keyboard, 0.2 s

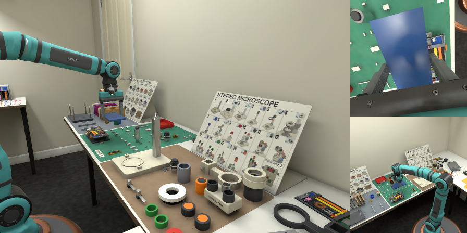R -320 268 1101, 0 100 -1, -85 0 -53, 79. Base. Camera 1182, 0 24 97, 100 0 0

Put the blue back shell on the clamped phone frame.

> a43 f14 w9 x4
